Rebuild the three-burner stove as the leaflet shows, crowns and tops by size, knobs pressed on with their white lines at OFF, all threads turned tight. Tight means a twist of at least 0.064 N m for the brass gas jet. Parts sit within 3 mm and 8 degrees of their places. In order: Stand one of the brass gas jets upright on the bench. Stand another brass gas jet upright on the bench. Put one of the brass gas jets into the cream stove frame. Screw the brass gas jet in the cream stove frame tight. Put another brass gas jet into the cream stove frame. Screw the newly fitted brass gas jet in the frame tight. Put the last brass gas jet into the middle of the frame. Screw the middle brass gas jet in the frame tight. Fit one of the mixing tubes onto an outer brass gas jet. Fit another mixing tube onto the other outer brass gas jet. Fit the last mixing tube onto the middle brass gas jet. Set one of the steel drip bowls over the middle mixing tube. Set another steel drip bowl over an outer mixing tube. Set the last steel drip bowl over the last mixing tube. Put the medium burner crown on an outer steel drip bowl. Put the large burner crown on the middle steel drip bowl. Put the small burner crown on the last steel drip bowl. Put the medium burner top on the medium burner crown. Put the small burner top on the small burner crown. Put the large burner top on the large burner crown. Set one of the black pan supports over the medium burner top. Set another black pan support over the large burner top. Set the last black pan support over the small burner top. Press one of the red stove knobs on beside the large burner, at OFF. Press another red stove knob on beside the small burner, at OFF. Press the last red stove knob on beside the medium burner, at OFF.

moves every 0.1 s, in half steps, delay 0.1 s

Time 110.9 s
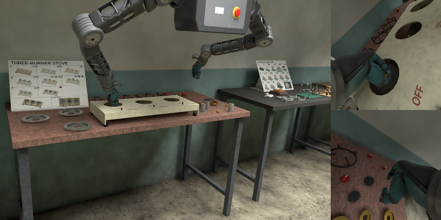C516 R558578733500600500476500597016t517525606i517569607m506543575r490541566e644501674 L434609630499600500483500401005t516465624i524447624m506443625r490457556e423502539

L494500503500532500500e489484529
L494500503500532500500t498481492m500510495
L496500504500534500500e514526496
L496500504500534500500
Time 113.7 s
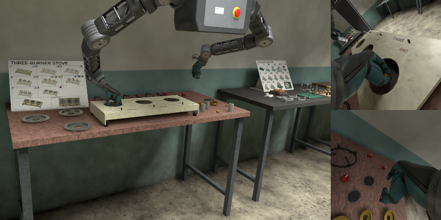C516 R558578733500600500476500597016t517525606i517569607m506543575r490541566e644501674 L434609630500600500401500485006t515465624i524446625m506442625r490457556e428510561

hold
L501500508500516500500
L501500508500530500500e506496536
L501500508500532500500t498482493m500512494e506494538
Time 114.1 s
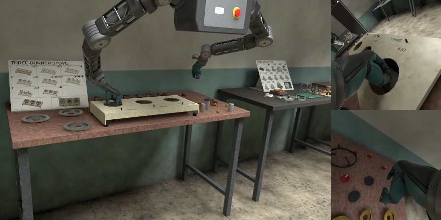C516 R558578733500600500476500597016t517525606i517569607m506543575r490541566e644501674 L434609630500600500401500490006t515464624i524446625m506442625r490457556e428510562

L501498508500528500500
L501500508500530500500
L501500506500534500500
L501500506500524502500
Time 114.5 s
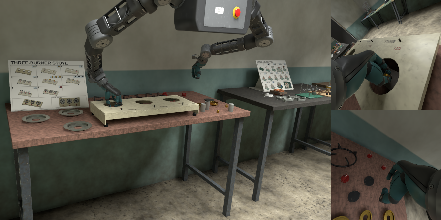C516 R558578733500600500476500597016t517525606i517569607m506543575r490541566e644501674 L434609630500600500401500511006t515465624i524446625m507442625r490457556e430509568

hold
L501500506500502500500
hold
hold
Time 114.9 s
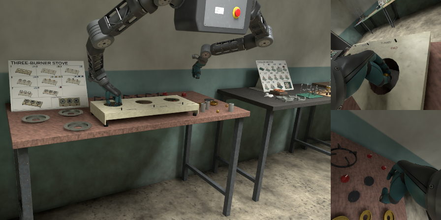C516 R558578733500600500476500597016t517525606i517569607m506543575r490541566e644501674 L434609630499600500402499522006t515465624i524446625m507442625r490457556e430509571

hold
L503500506500516500500
L503500506500530500500
L501500508500532500500
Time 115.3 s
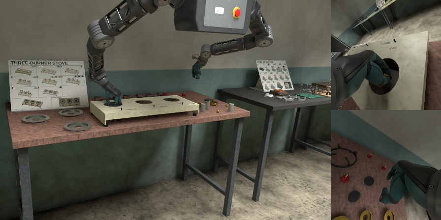C516 R558578733500600500476500597016t517525606i517569607m506543575r490541566e644501674 L434609630500600500404500528006t515465624i524446625m507442625r490457556e431509571

L503500506500526500500
L503500506500530502500
L503500506500534502500
L503500506500524500500
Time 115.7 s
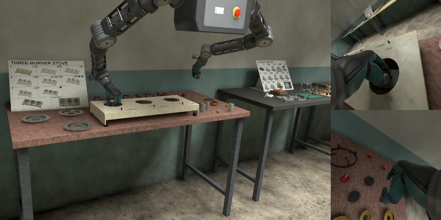C516 R558578733500600500476500597016t517525606i517569607m506543575r490541566e644501674 L434609630499600500412499547006t514465624i524446625m507442625r490457556e433509576

Lt500482493i498505498m498513493
L503500506500502500500
hold
hold
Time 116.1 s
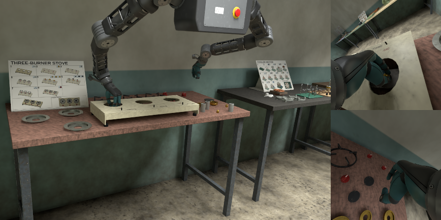C516 R558578733500600500476500597016t517525606i517569607m506543575r490541566e644501674 L433609630499600500416499554006t515464624i523446625m506442624r490457556e434509578

L503498506500516500500
L503498508500530500500
L503500508500532500500
L503500506500526500500
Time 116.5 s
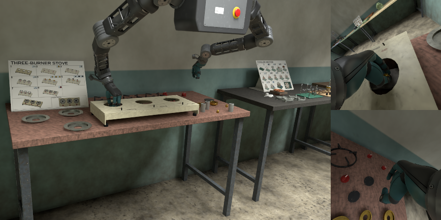C516 R558578733500600500476500597016t517525606i517569607m506543574r490541566e644501674 L433609630499600500423500564006t515464624i523445625m506442624r490457556e434509580

L505500505500530500500
L505500505500534500500e507492521
L505498505500524500500
hold
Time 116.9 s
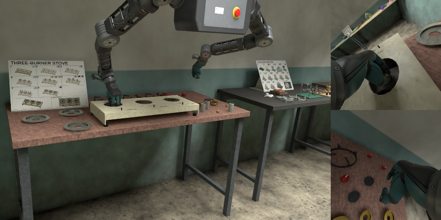C516 R558578733500600500476500597016t517525606i517569607m506543575r490541566e644501674 L433609630499600500438500578006t515464624i523445625m506442624r490457556e436509583

L505500505500502500500
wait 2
Lt499491497i500503499m500507497
Lt500499500i500501500m500501500
Lt500502500i500498500m500498500
Lt500504500i500496500m500496500
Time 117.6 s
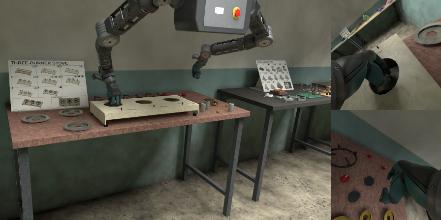C516 R558578733500600500476500597016t517525606i517569607m506543575r490541566e644501674 L433609630499600500439500579007t515465624i524445625m506442624r490457556e436508584

Li500496500m500496500
Lt500503500m500497500
Lt500501500i499498500m499500500
Lm500501500
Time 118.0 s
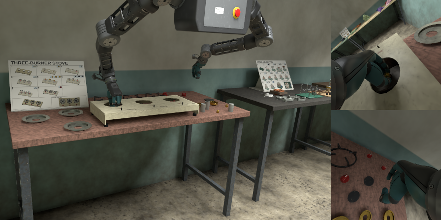C516 R558578733500600500476500597016t517525606i517569607m506543575r490541566e644501674 L434609631499600500439500579016t515469624i524440625m506437625r490457556e436508584

L500498500500492500500i499500500
L498498500500478500500
L498500498500452500500
L500502498500422500500
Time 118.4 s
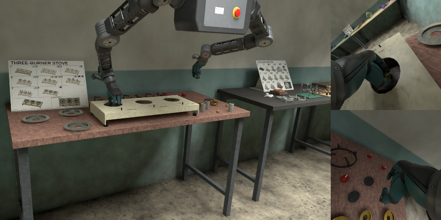C516 R558578733500600500476500597016t517525606i517569607m506543574r490541566e644501674 L434609631499600500428499569016t516469624i523439626m506438625r490457556e435509582

L500500498502402500500i500501499
L500500500502396500500e469502421
L500500500502396500500
L500500502502394500500
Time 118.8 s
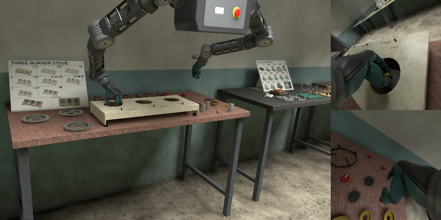C516 R558578733500600500475500597016t517525606i517569607m506543575r490541566e644501674 L434609631499600500400499507015t516469624i523440625m506438625r490457556e430509567

L500500498502394500500e476496400
L500500498502394498500
L500500500502394500500
L502500500502394500500e485478421
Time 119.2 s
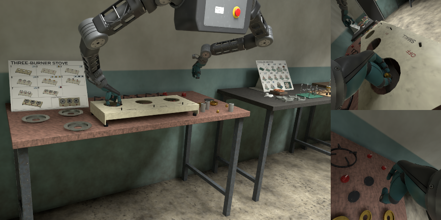C516 R558578733499600500475500597016t517525606i517569607m506543575r490541566e644501674 L434609631499600499416499446015t516469624i523440625m506438625r490457556e427509553

L502500500502408500500e480468448
L500500500502432500500i500497501m500499500r500502504
L500498502504460500500t500501500
Lr500502505
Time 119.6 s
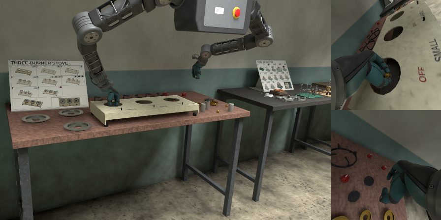C516 R558578733500600500476500597016t517525606i517569607m506543575r490541566e644501674 L433609631499600499458499409016t515469624i523439625m506438625r490458558e423504542

L502500500
L502500502500500500500r500500502
Lt500496501i501505500m500504501r500501505
L500500500
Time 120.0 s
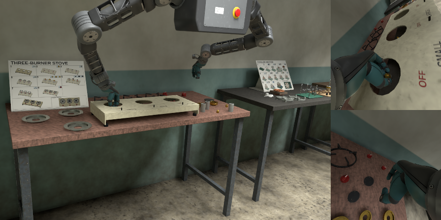C516 R558578734500600500476500597016t517525606i517569607m506543575r490541566e644501674 L434609631499600500462500408018t515470624i523437626m506437625r490459562e423503541

Lt499500500i500506500
Li500506500m500505500
Lt500501499i500506500m500506500
Li500507500
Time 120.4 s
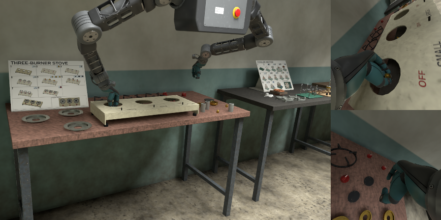C516 R558578733500600500476500597016t517525606i517569607m506543575r490541566e644501674 L434609631499600500461500408012t515470625i524444626m506443626r490460566e423503541

Li500501499
Lt500490498i499505498m500503498r500500499
Lt501482495i498508496m500507496r500500497
Lt502476492i497512495m499510494
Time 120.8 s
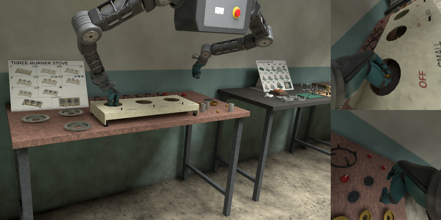C516 R558578733500600500476500597016t517525606i517569607m506543575r490541566e644501674 L434609631499600500461500408009t515469624i524446626m506445626r490460566e423503541

L500500500500508500500t502478492r500500497
L500500500500522500500i496512495m499511494r500500497
L498500500500532500500
L498500500500530500500r500500497
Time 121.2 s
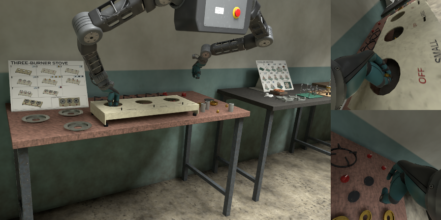C516 R558578733500600500476500597016t517525606i517569607m506543574r490541566e644501674 L434609631499600500453500412006t516467624i524447626m505446625r490460561e424504541

L498500500500528500500
L500498500500532500500t500479493r500499497e502504520
L500498500500528500500
L498498500500516500500
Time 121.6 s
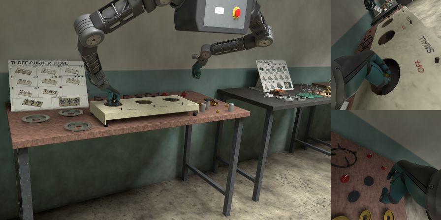C516 R558578733500600500476500597016t517525606i517569607m506543575r490541566e644501674 L434609631500600501435500424007t516467624i524446626m506446625r490459558e425506544

Lr500499498
hold
hold
Lt500479492r500499499
hold
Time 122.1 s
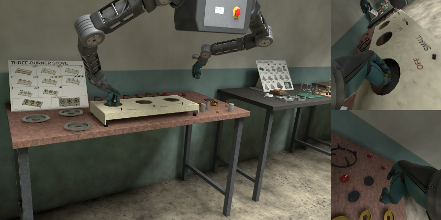C516 R558578733500600500476500597016t517525606i517569607m506543575r490541566e644501674 L434609631500600501432500426007t516467624i524446626m506446625r490458556e425506545

L496498500
hold
hold
L496498500500516502500
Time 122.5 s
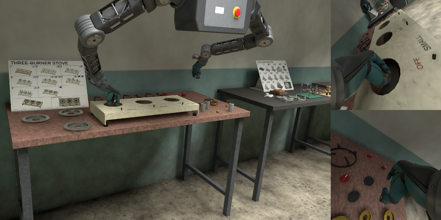C516 R558578733500600500476500597016t517525606i517569607m506543575r490541566e644501674 L434609631500600501432500426007t516467624i524446626m506445625r490457555e425506545

L496498500500530502500
L496498502498532500500
L496498502498528500500
L496498500500530500500t499480493
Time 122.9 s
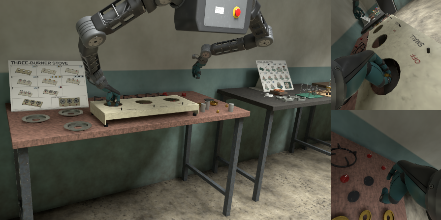C516 R558578733500600500476500597016t517525606i517569607m506543574r490541566e644501674 L434609631500600500420500441007t516467624i524446626m506445625r490457555e426507549

L496498500500534502500
L496498500500524502500
hold
L496498502500502500500
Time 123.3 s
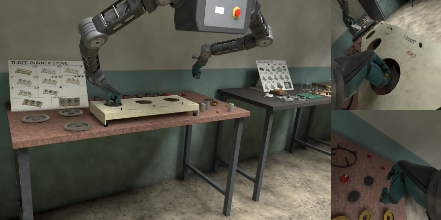C516 R558578733500600500476500597016t517525606i517569607m506543574r490541566e644501674 L434609631499600500411500454007t515467624i524446626m506445625r490457555e426508552

hold
hold
L496498502500516502500
L496498502500530502500
